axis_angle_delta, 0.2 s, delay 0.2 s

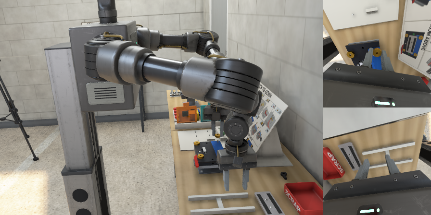R 440 -278 96, 1 0 -100, -100 -3 -1, 46. L 455 103 109, 0 0 -100, 93 -36 0, 23. Base. Camera 232 -1069 637, -1 95 -32, 100 -1 -6

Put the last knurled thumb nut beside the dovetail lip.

right position: 0.0 0.0 0.0
left position: -0.2 -0.9 -0.4; rotation: 0.00 0.00 1.00 5.7; gripper: 0.0
base: 0.0 0.0 0.0
